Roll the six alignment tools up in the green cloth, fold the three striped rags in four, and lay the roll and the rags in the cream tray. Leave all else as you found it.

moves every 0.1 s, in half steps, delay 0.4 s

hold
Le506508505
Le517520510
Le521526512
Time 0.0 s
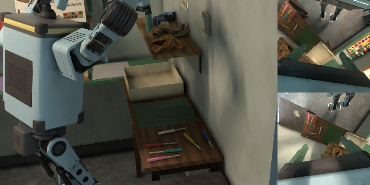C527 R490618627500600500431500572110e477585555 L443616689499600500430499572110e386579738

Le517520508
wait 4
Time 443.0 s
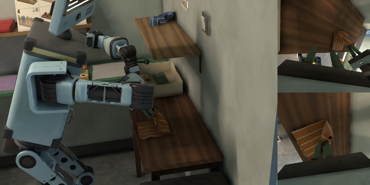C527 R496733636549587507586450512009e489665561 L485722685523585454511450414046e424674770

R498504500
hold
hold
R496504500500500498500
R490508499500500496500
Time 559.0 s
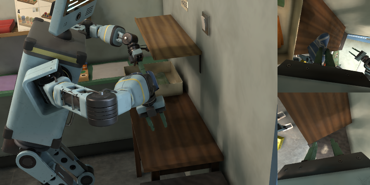C527 R504710577526597503596474495044e459644507 L492707703529571436515430430010e409660778

hold
hold
hold
hold
L498498516
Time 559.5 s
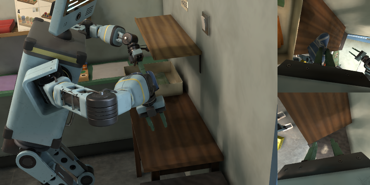C527 R504710577526596503596474495044e459644507 L492707703529571436515430430010e409660778

L496496536498500500500
L492496555
L489498565498500500500
L488498567
L490502567
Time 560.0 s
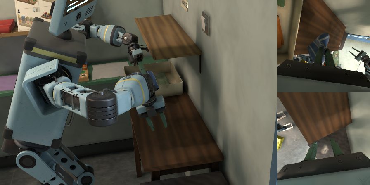C527 R504710577526597503596474495044e459644507 L492706706530571436515430430010e407659778

L493512566502502498500
L493520562
L494526556502502500500
L497532548504502500500
L499536542506502501500
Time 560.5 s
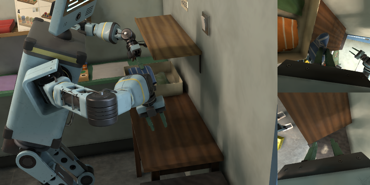C527 R504710577526596503596474495044e459644507 L489706723530570435514429431010e398658780

L500536538506502501500
L500534536506502501500
L502532536508504501500
L502528536508504501500
L500522536508504501500
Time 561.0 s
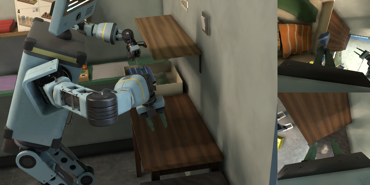C527 R504710577526596503596474495044e459644507 L488715737528572437513432428010e397658780

L500518536508504501500
L500518538508504503500
L500520538508504503500
L500520536506504503500e512500499
Re502496498 L498522534504504502500e514500498
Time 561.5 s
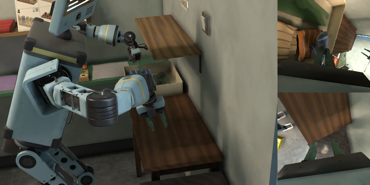C527 R504710577526596503596474495044e459644507 L488722747526576440510437423010e399660779

L498522532506504503500
L497524530506504503500
L495528528506504503500
L497526526
L498524522504502500500
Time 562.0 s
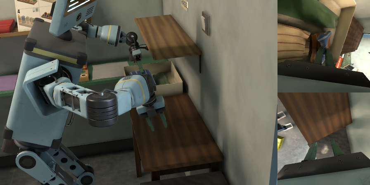C527 R504710577526596504596474495044e459643507 L488727757522580444509441420010e403661779

L498524520
L498524518504500502500
L498520514502500502500
L499514508
L500506504
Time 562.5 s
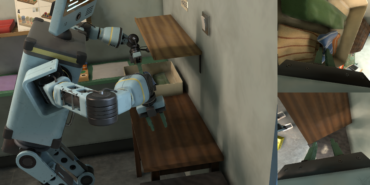C527 R504710577526596503596474495044e459643507 L487734763519582446507444417010e405663778

hold
hold
hold
hold
L500500502500500500510
